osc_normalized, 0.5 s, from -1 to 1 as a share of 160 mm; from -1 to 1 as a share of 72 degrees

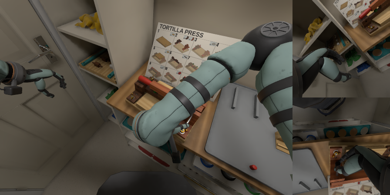R 319 -132 112, 28 -91 -31, 31 39 -87, 4, tips 13 28 104, 13 52 105, 5 38 53. L 429 345 177, 0 0 -100, -94 34 0, 38, tips 13 -14 104, 20 -64 105, 5 -65 105. Base. Camera 140 3 508, 61 1 -79, 1 -100 0

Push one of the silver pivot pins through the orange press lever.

[0.058, -0.044, -0.002, 0.000, 0.000, 0.000, 1.00, 0.000, 0.000, 0.000, 0.000, 0.000, 0.000, 0.000, 0.000, 0.000, 0.000, 0.000, 0.000, 0.000, 0.000, 0.000, 0.05, 0.000, 0.000, 0.000, 0.000, 0.000, 0.000, 0.000, 0.000, 0.000, 0.000, 0.000, 0.000]
